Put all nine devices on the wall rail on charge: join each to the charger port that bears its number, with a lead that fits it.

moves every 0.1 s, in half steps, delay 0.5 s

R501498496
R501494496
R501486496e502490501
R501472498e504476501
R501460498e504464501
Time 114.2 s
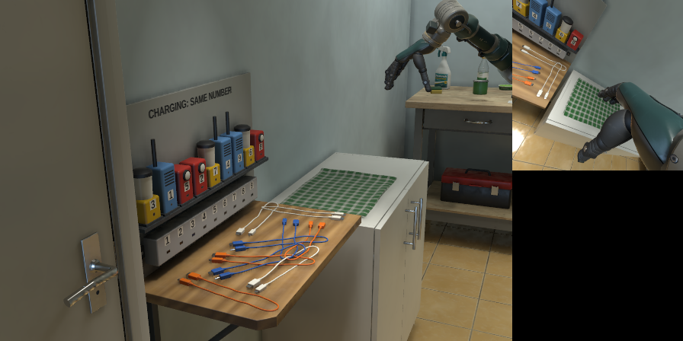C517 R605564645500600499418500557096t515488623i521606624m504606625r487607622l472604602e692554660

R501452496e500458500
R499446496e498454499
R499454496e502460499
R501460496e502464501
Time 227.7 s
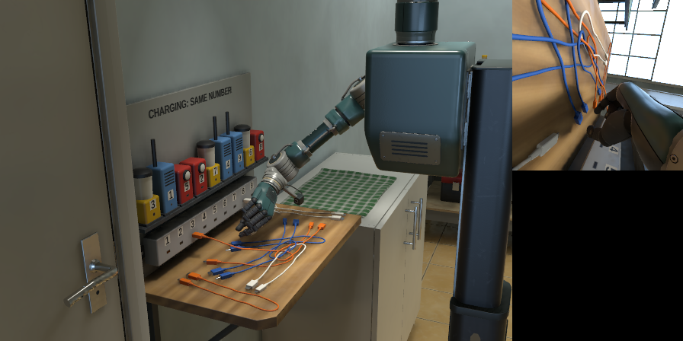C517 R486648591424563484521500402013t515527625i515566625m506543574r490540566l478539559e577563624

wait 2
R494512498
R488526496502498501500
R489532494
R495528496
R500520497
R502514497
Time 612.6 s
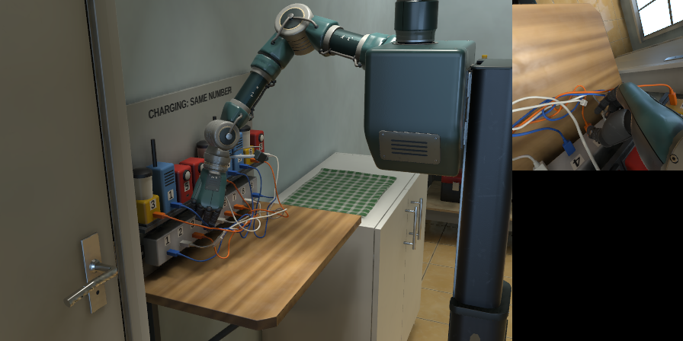C517 R466632568477589540491539409013t515527625i515566625m507544574r490540566l478539559e525518597

R511522486498500496500i500501501
R510518490497500498500
R508514493497498498500e509532515
hold
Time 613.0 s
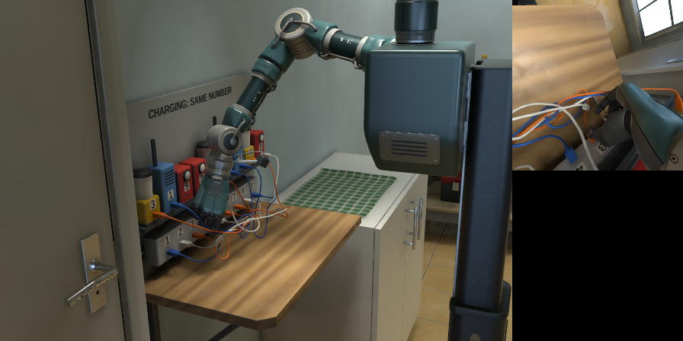C517 R468636566477589540492539408013t515527625i515566625m507544574r490540566l478539559e525522598

hold
Ri501499500
hold
hold
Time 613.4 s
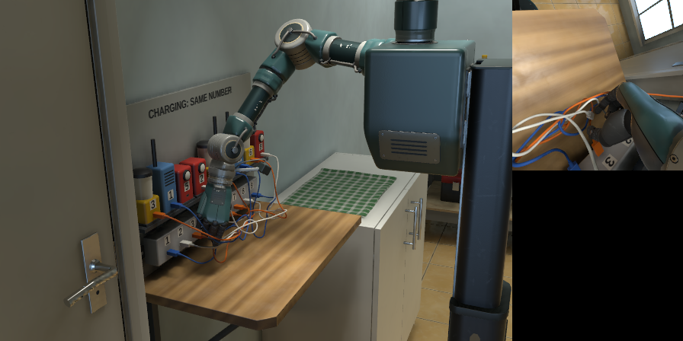C517 R470641564479590537493537407014t515527625i515567626m507544574r490540566l478539559e525528600

hold
R507508501501498508500t500502500i500498500
R511514499502496514500e507504508
R511510496503496510500i500498499e505506507
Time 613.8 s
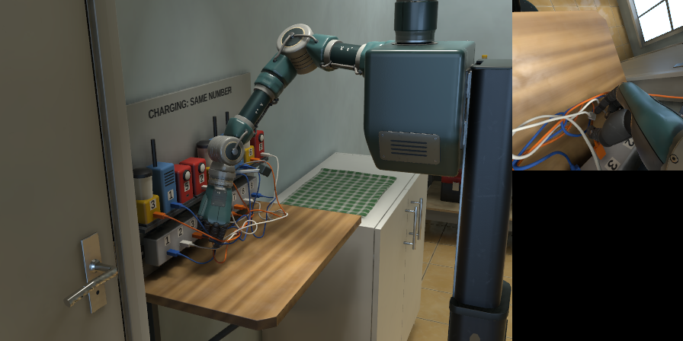C517 R471642564480591536494536407014t515527625i515567626m507544574r490540566l478539559e526530602

Ri500498499e500504500
R505504497502498501500m499500500
hold
R504500498
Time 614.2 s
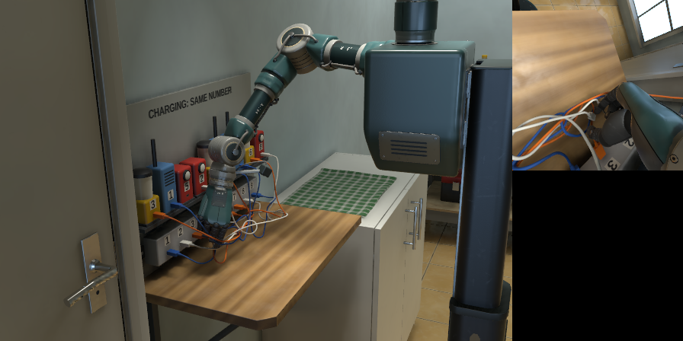C517 R471642564478590536494536407013t515527625i515566626m507544574r490540566l478539559e526530602

Ri500501500
Rm500500501
hold
hold
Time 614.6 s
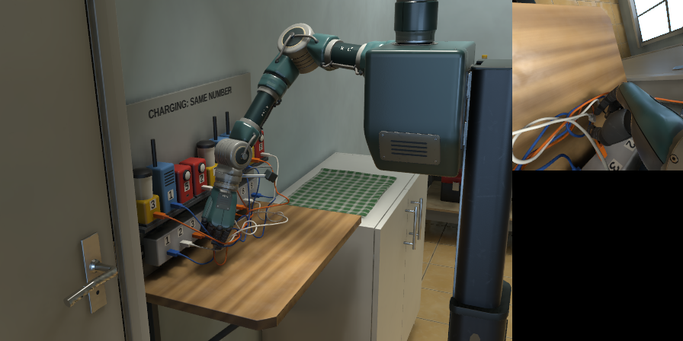C517 R471643564473589536493536407010t515529625i515564625m506544574r490540566l478539559e527530602

Rt500499500i500502501
R502502494i500503501
R502504491e500514503
R505508494506496499500i500502500e499516502
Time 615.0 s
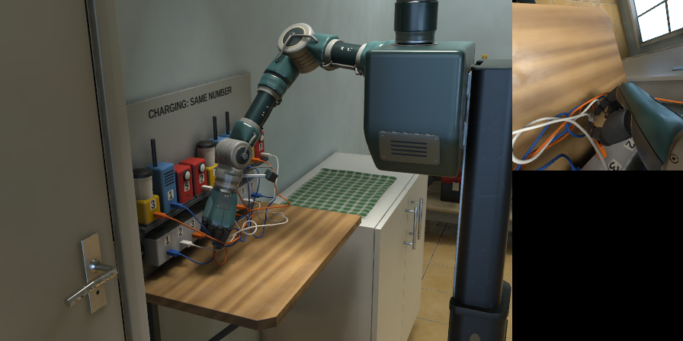C517 R472643564473589536493536407010t515529625i515564625m506544574r490540566l478539559e527530603

R510510497510492500500m500500499e495508496
Re492500491
hold
Rm500499500
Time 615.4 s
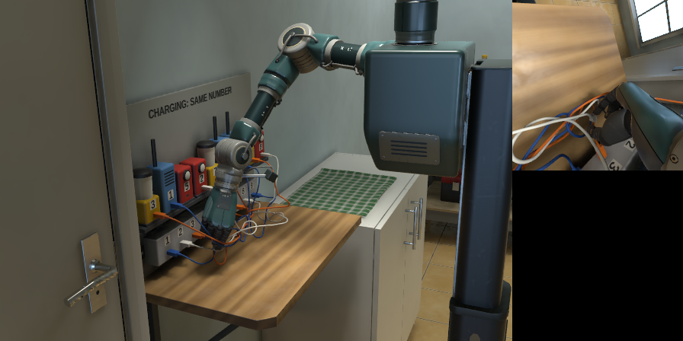C517 R471643563473589536493536407012t515528625i515566626m506544575r490540566l478539559e527530602

hold
R504504498
Ri501501500r500500501
hold
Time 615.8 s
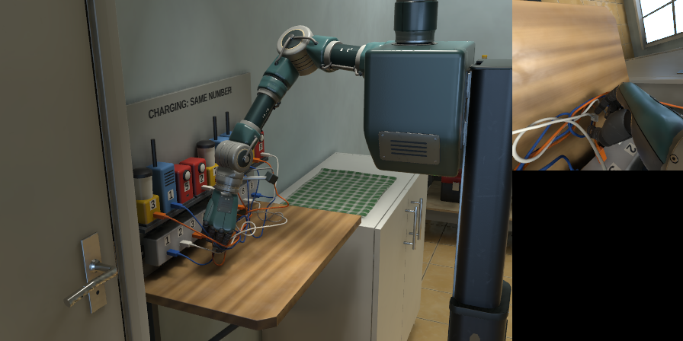C517 R472644563472588538496539408012t515528625i515567625m506544574r490540566l478539559e526531602

Rm500501500
hold
hold
hold
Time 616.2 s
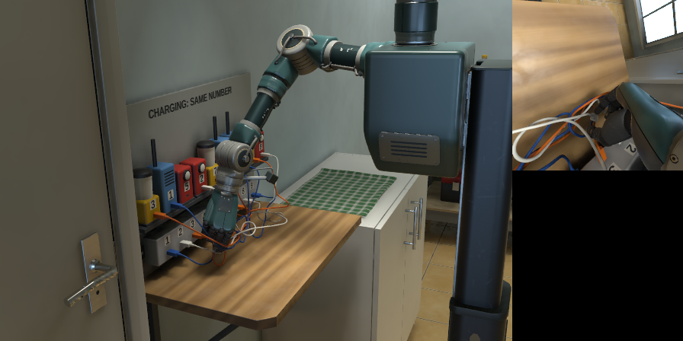C517 R472644563472588538496539408012t515528625i515567625m506543574r490540566l478539559e526531602

hold
hold
hold
hold
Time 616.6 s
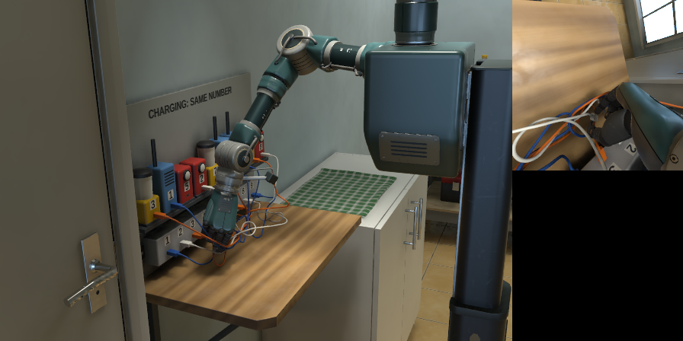C517 R472644563472588538496539408012t515528625i515567625m506543574r490540567l478539559e526531602

Ri501500500r500500499
hold
R505504497
R507506495e502512504
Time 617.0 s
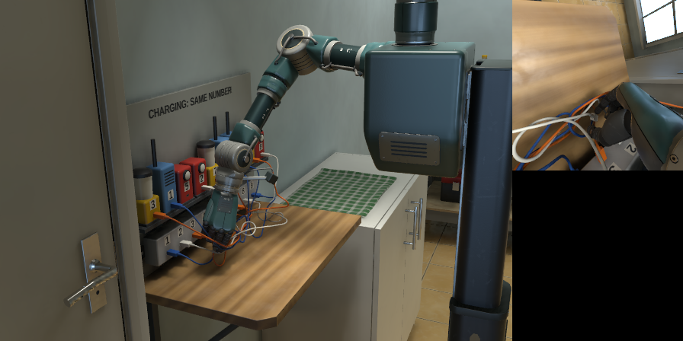C517 R472644563472588538496539408012t515528625i515567625m506544574r490540567l478539559e526531602

R507508495e502514504
R505506497e502514504
Rt500505500i500497501e498506499
Rt500506500i500496500
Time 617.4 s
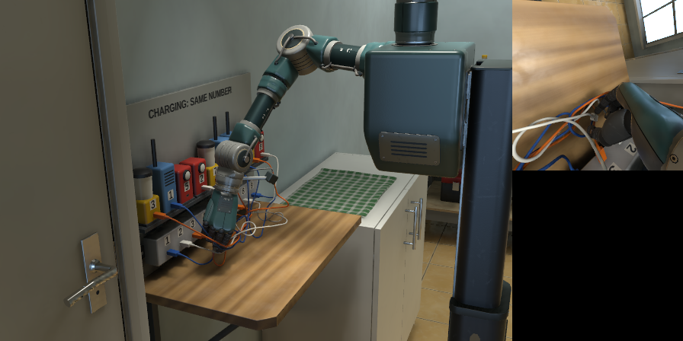C517 R472644563472588538496539408012t515528625i515566625m506544574r490540566l478539559e526531602

Ri500495500
Rt500505500i501493500
Rt500505500
Rt500502499i500497499
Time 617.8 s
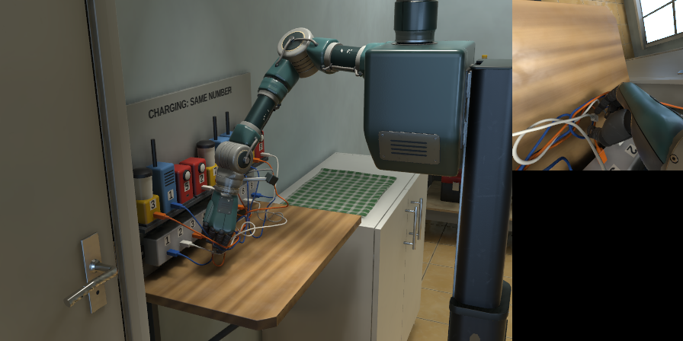C517 R472645563472588538496539408012t515528625i515566625m506544574r490540566l478539559e527533603

Rt501513496i502487496m500500499r500500499l501500499
Rt502521492i504479492m500500497r500500497l501500497
Rt503525491i505475490
Rm500500497r500500497l501500497
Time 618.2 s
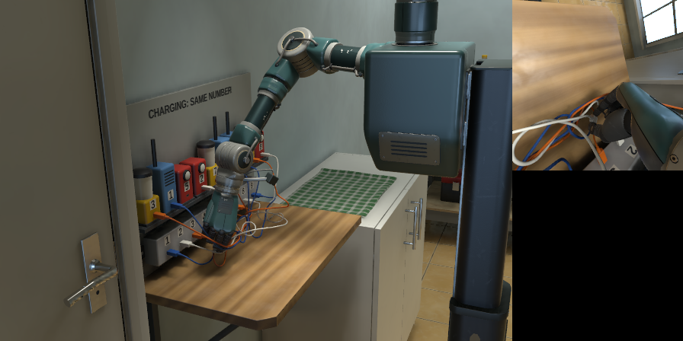C517 R472645563472588538496539408004t515534625i515561626m506544574r490540566l478539559e527533603

Rt503524491m500500497r500500497l501501498
Rm500500497l501501498
Rm500500497r500500497l500500498
hold
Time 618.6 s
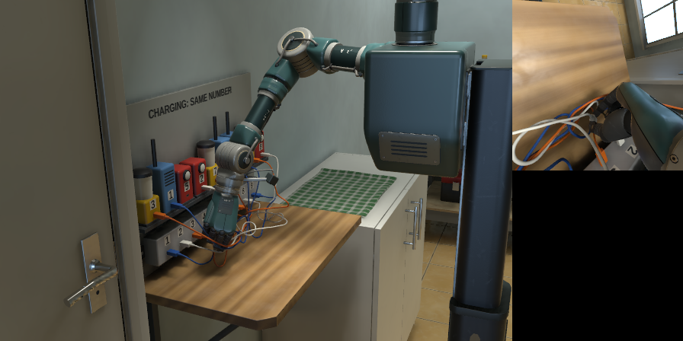C517 R472645563472588539496539408000t515536624i516559626m507544572r490540564l479539557e527533603

Rm500500497r500501497l500500498
hold
Rm500500497
Rm500501498r499501499l500501499
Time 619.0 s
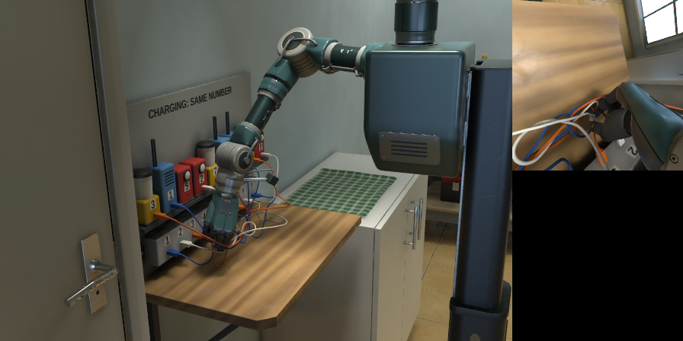C517 R472645563472588539497539408000t515537624i516559626m507544568r490540561l479540554e527533602

hold
R501496498502500501500
R493482502502500504500m500501499r500501499l500501499e511500511
R487462507498500509500e522492520
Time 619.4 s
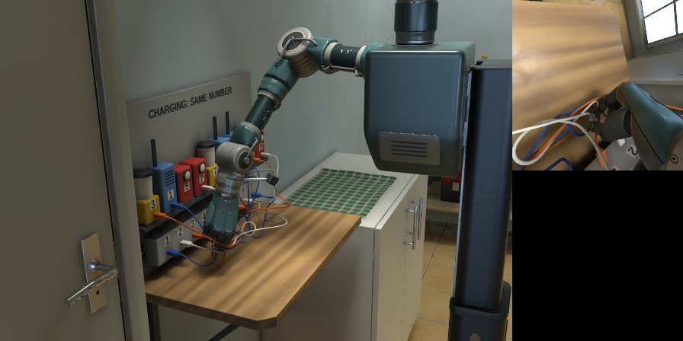C517 R472645563472588539497539408000t515537624i516559626m507544565r490541558l479540552e527533602

R483440512492500514500e540482534
R485430509482502519500
R495440503468506521500
R504456495459510523500
R506466492456514527500
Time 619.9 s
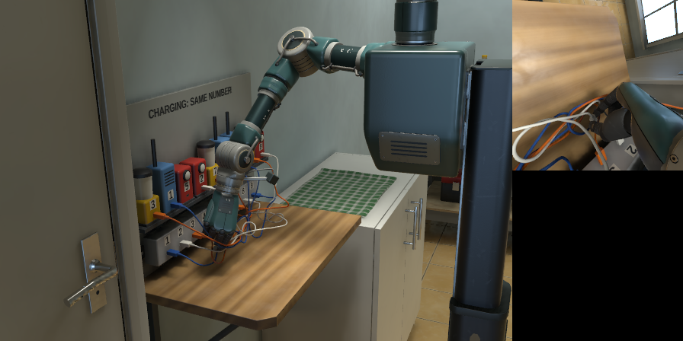C517 R472644563471587539496540408000t515537624i516559626m507545563r490542557l478541551e528532603

R506468492461518527500
R503472490472522526500
R503474487476524524500e487438490
R501472483481524521500e470428479
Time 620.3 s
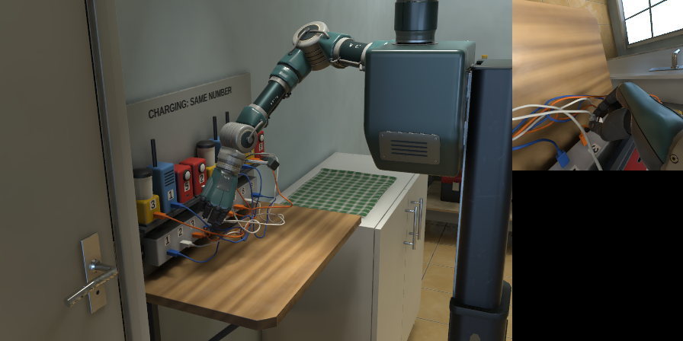C517 R469631565461588528490526404000t515537624i515559626m507546563r490542556l478542551e539531613

R501474488491528518500e478452483
R502474494496530518500e489474489
R496474499502530514500e487482490
R484474500513532510500e469476475
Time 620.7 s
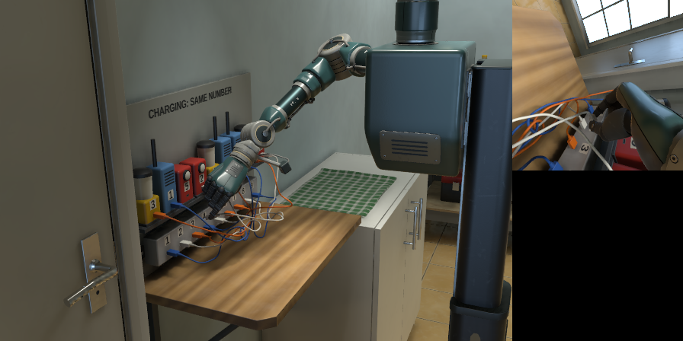C517 R469624564446584510475495403000t515537624i516559626m507546563r490542556l478542551e553536621

R476478504519528505500e462476470
R474486507516518502500e480492487
R477490507510508503500e492504497
hold
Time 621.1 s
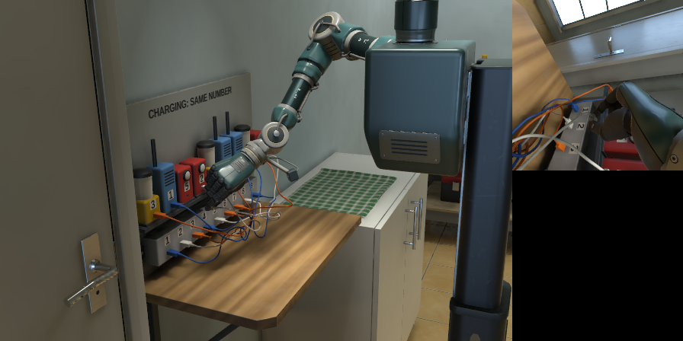C517 R469618562437576514458481411000t515537624i516559626m507546563r490542556l478542551e548524617

hold
hold
hold
hold
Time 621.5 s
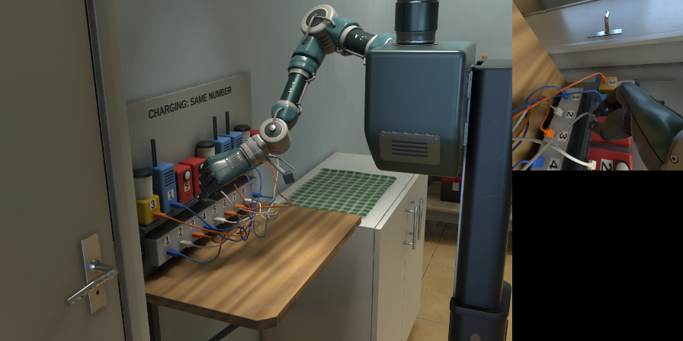C517 R464613565437571533443487419000t515537624i516559626m507546563r490542556l478542551e542520613

R493500502502502497500
R486500504505502494500t503525489i505474488r500501499e492496494
R487498500t503526489i505473488e500502503
R494498498e505510507
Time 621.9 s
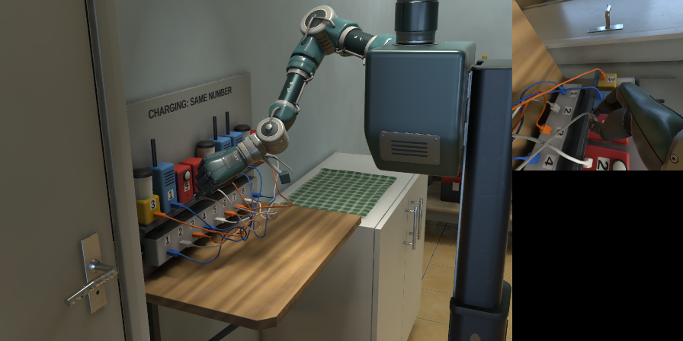C517 R463613566437569535442488419000t515537624i516559626m507546563r490542556l478542551e542520612

R497498500e508512509
R497500500e508512509
R496500499e507512508
R496498499e508512509
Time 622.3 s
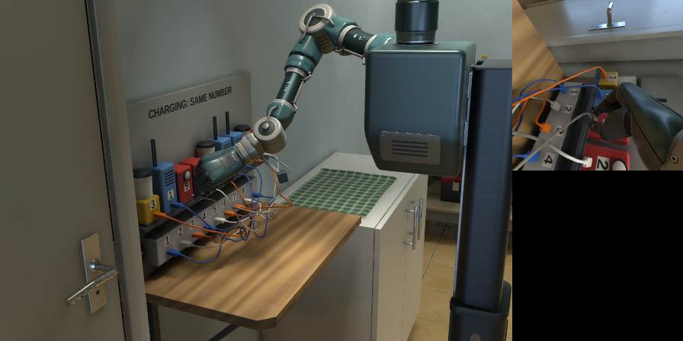C517 R461613566439570537441491420000t515537624i516559626m507546563r490542556l478542551e541519611

R496498499500498500500e506510505
R494500501501498498500e505510504
hold
R496498499502500501500
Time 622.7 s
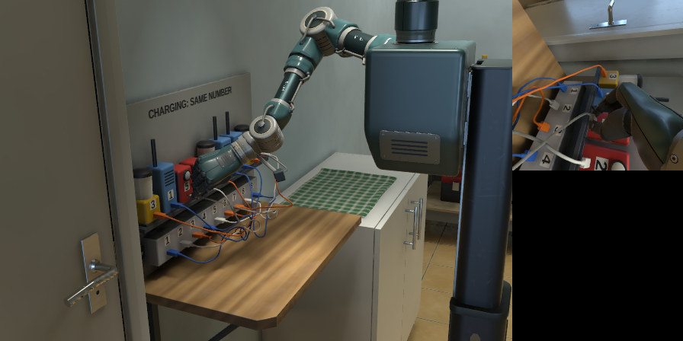C517 R460613567440570537441492420000t515537624i516559626m507546563r490543556l478542551e542521613

hold
hold
hold
hold
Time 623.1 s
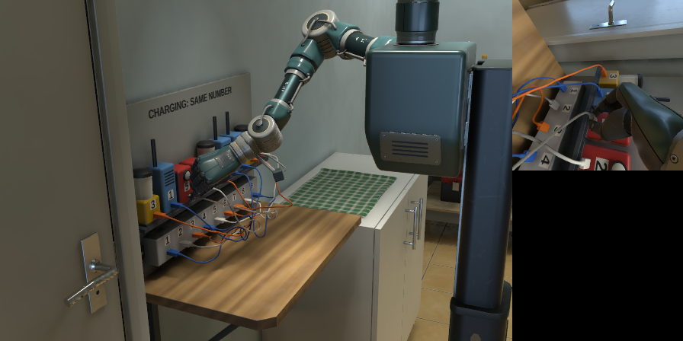C517 R459613567440571537442492419000t515537624i517559626m507546563r490543555l478542551e543523614

hold
R498498503498496499500t503530486i505470485
R497498508497492498500t504533484i506467483e525514520
R495498509i506467482
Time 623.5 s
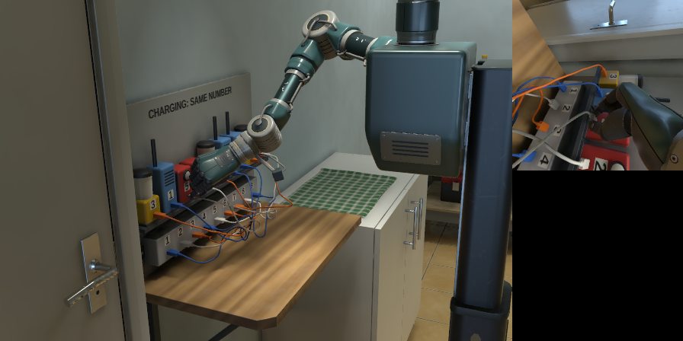C517 R459613567440571537442493419000t516537624i517559626m507546563r490543555l478542551e543523614

R493498509499498502500
R491500508e511514509
R490500510e509514507
Re506508505
R491500508
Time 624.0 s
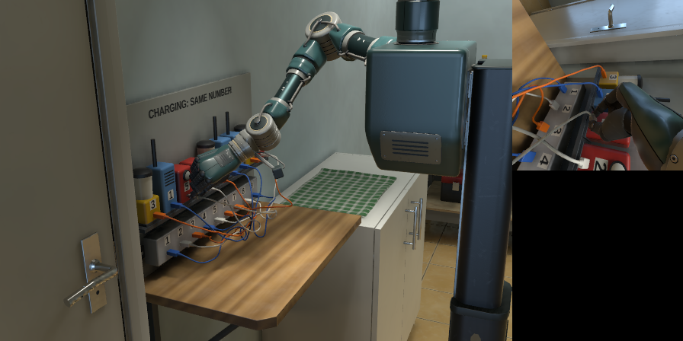C517 R459613568439572534445492417000t516537624i516559626m507546563r490543555l478542551e545524615

hold
hold
R488500509t503537480i507464479
Rt504538480i508463479e505512504
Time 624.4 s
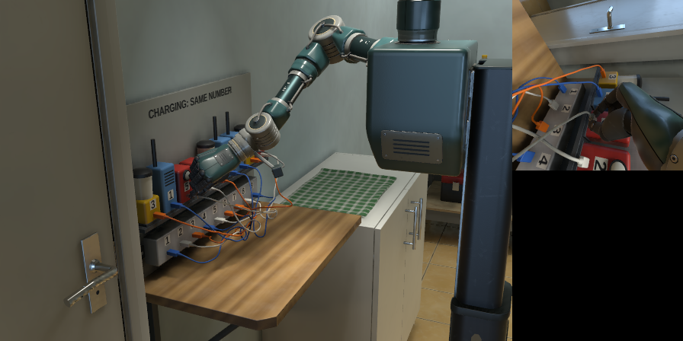C517 R459613568439572532446491417000t516537624i516558626m507546563r490543555l478542551e547527617

R485502509t504538479
R487502510e505512504
R487500510e503508502
R487498510e502504501
Re500502500
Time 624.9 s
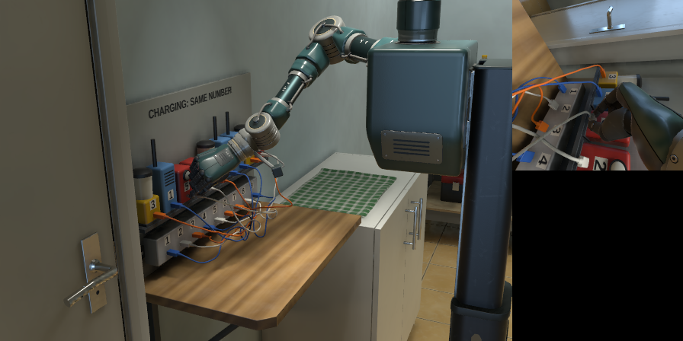C517 R459613568439572532446491416000t516537624i516558626m507546563r490543555l478542551e547527617

hold
hold
hold
R495500503
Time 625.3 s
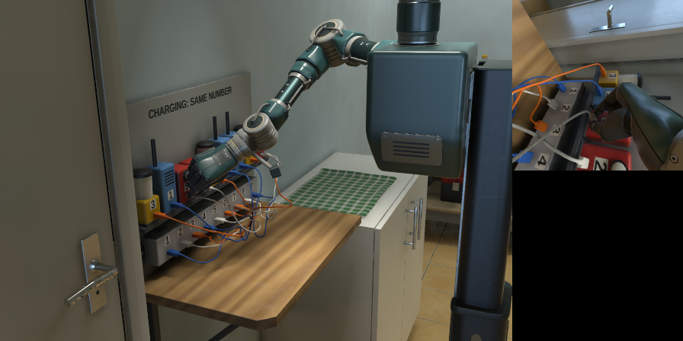C517 R458613569439572532446491417000t515537624i516558626m507546563r490543555l478542551e548529618

R500500500t504530486i506471486
R501500498t501511497i501489497
Rt501500500i500501500
Rt501499500i500501500
Rt501499499i500501499
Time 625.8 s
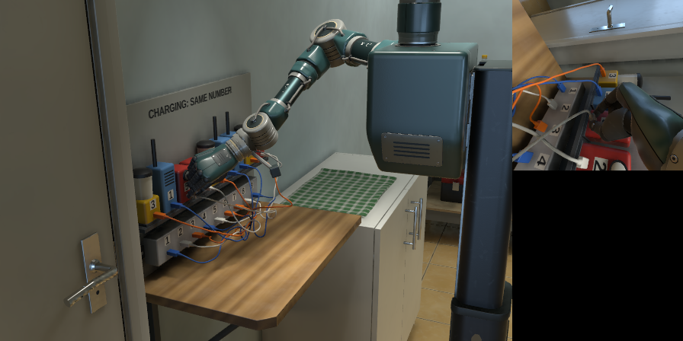C517 R458613569439572532446491417000t515537624i516558626m507546563r490543555l478542551e548529618

Rt500498499i500501499
Rt500493499i500504499m500500502r500499501l500499501
Rt500493500i500505500m500501504r500499502
Rt500496501i499505500m500499505r500499505l501498505
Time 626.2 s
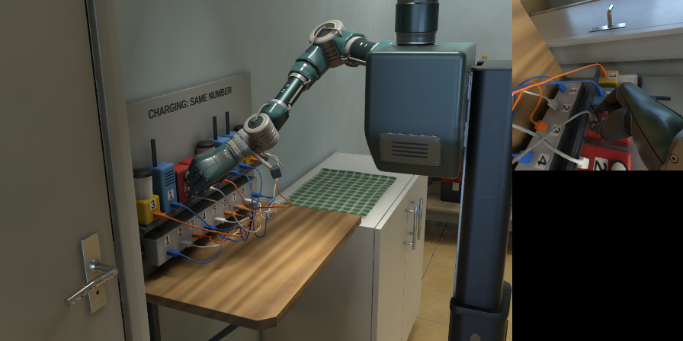C517 R458613568439572533445491417002t514536625i516559626m507546563r490543555l478542551e548529618

Ri499500500m499498507r500499504l501499504
Rr500499507l501498504
Ri500498500m499501503l500499505
Rm500500502r500499505
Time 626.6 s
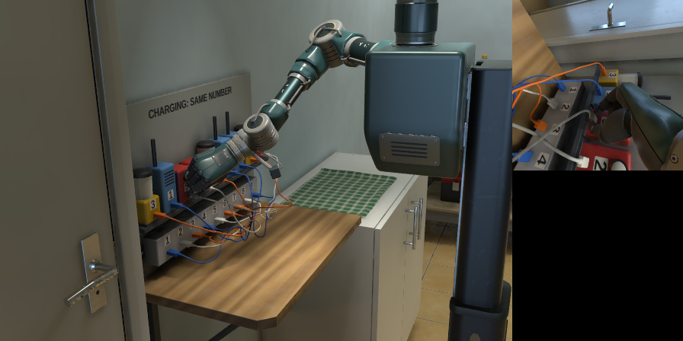C517 R457613569439572533445491417006t515533624i516563625m507546563r490543556l478542551e548529618

Rm500500502r500500502
Rm500499503
R502498497m500500502
R507494495
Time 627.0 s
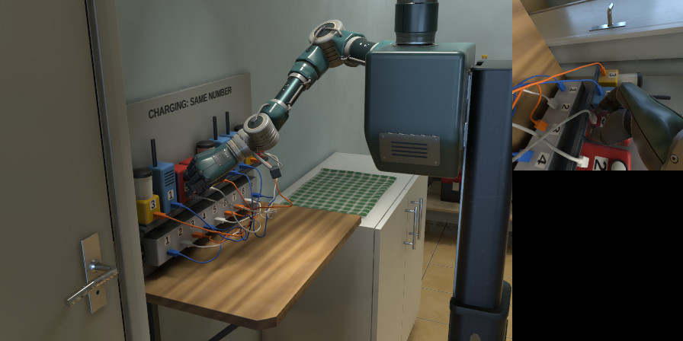C517 R458613569439572533445491417011t515529625i515566625m506544571r490541561l479539555e548529618

R512488491e511498506
R520478488e518496509
R525470481500498500500t500498500i500501500e518486506
R517468462503494502500e500482497
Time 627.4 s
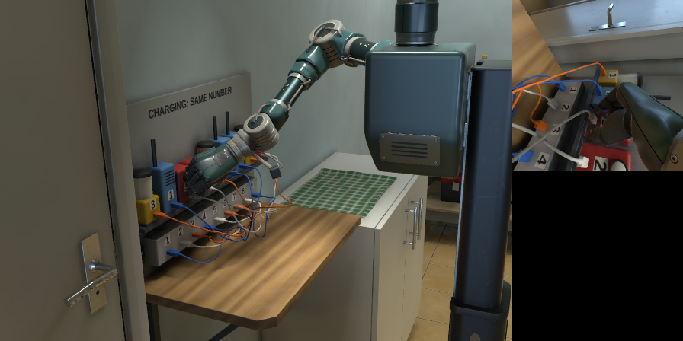C517 R458613569439572533445491417010t515529625i515565625m506543573r490540566l478539560e548529618

R505472442505492504500e477486484
R487484426509492505500e448490469
R475496419513492506500e431494458
R467500418514492508500e422498447
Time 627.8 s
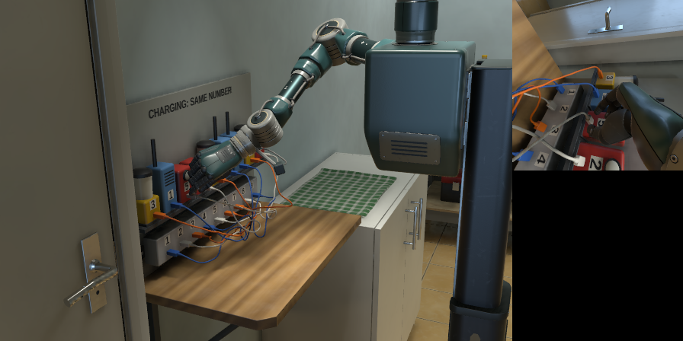C517 R461610567439572533445491417011t515529625i515565625m506544574r490540566l478539560e550528619

R468502421512494507500e428502446
R469508430511496506500e435510446
R467514441509498505500e442516447
R472516458e462516465
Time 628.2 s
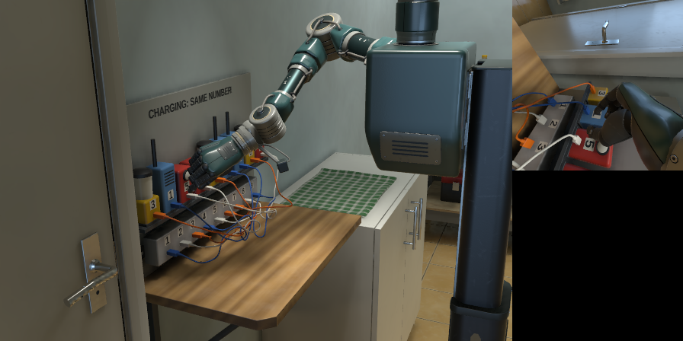C517 R459605552434567533451495413013t515527625i515566625m506544574r490540566l478539560e541524613

R483514474e476514476
R491508488e489508489
Re497506498
hold
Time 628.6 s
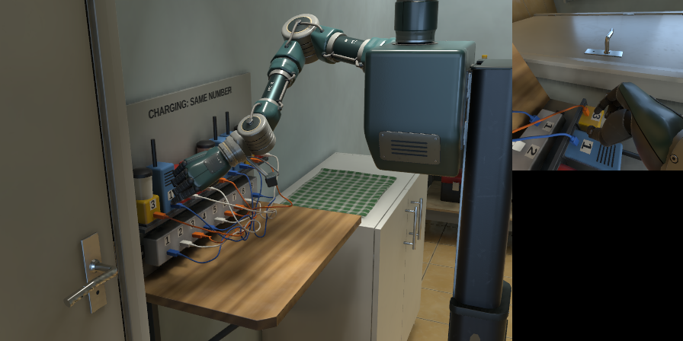C517 R452606539430562536454499411013t515527625i515566625m506544574r490540566l478539560e529524603

hold
R486510502
R473520509
R474520510500498500500
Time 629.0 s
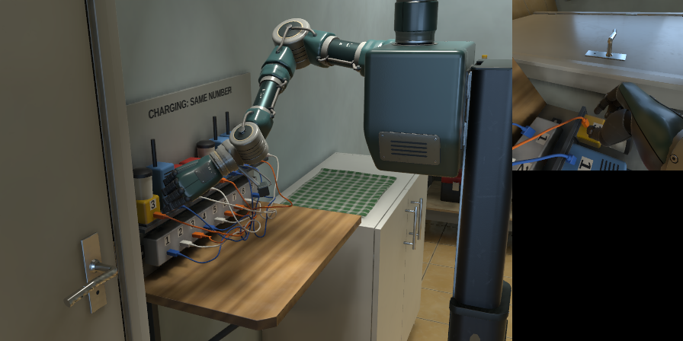C517 R449609535430561537454500411013t515527625i515566625m506544574r490540566l478539560e523527597

R482514506
R490510503
R493506499
hold
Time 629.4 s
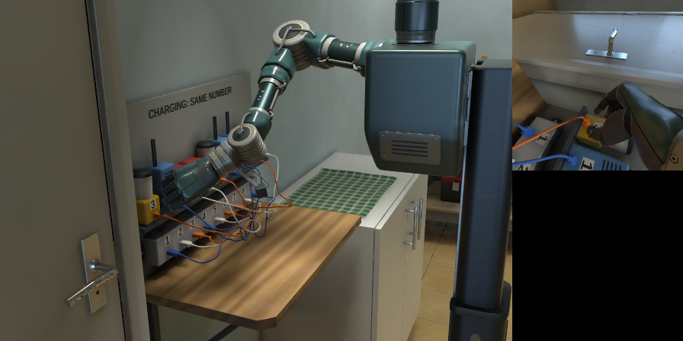C517 R447610535430561537454500411013t515527625i515566625m506544574r490540566l478539560e523528597

hold
R501500498t500505500i500497500
Rt500507500i500495500
hold
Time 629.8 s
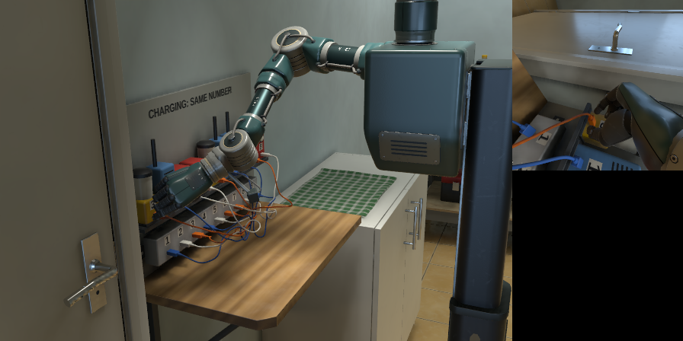C517 R443613537430561536454500411013t515527625i515566625m506544574r490540566l478539560e522531597

Rt500506500i500495500
Rt500501499i501495500
Ri501495500
Ri501495500
Rt501506498i501495498
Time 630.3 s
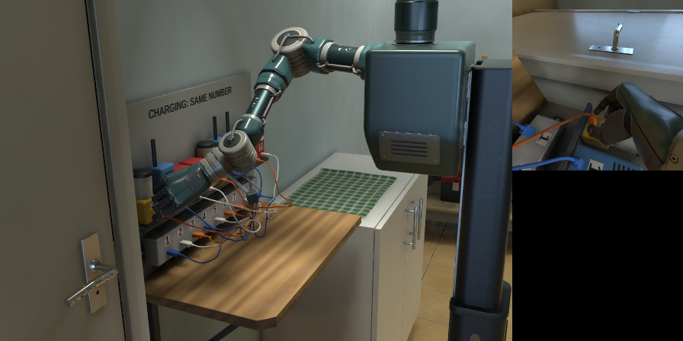C517 R442614537430561536454500411008t515531625i515564626m506544574r490540566l478539560e522532597

Rt502517495i502487494m500500498r500500498l501501498
Rt503525491i504479490m500500497r500500497
Rt503526490i504477489m500500497l501500497
Rm500500497r500500497l501500497
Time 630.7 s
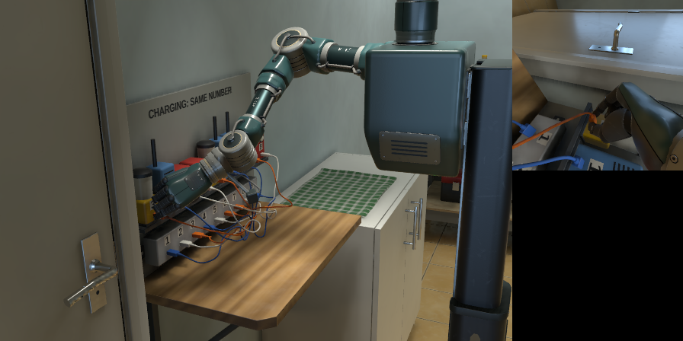C517 R442614537430561536454500411003t515533624i516558626m506544574r490540566l478539560e522532597

Rm500500497r500500497
Rm500500497r500500497l500500498
Rm500500497r500500497l500500498
hold
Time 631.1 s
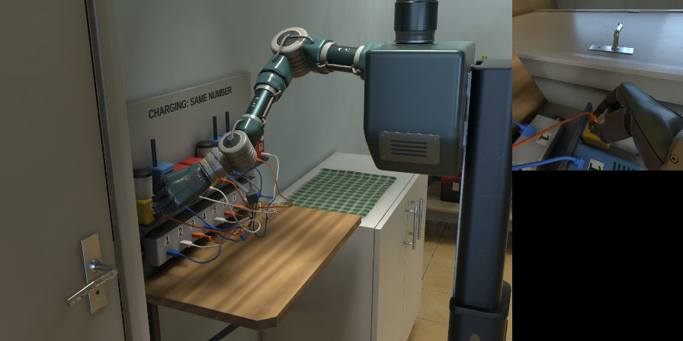C517 R442614537430561536454500411000t515535624i516556625m506544572r490541564l479540558e522532597

Rm500500497r500501497l500501498
hold
R502498494m500500497l500501498
Rm500500497r499501499
hold
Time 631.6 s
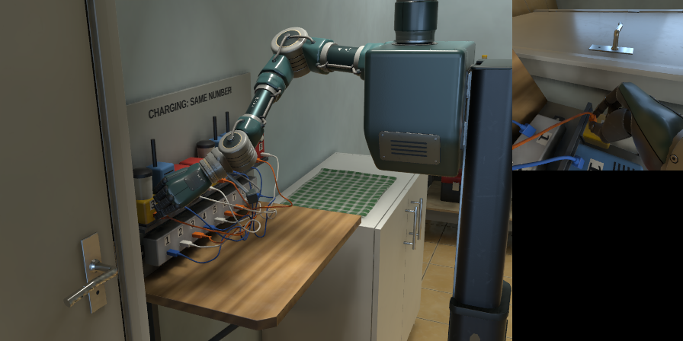C517 R442614538430561536454500411000t515536624i516556625m506544567r491540559l479539554e522532597

hold
R500498497t505534483i506469482m500501500r500501499l500501500
R496498499t506536481i507467480m500501500
R493498502t506536481i507466480r500501499
R492498504
R491498505
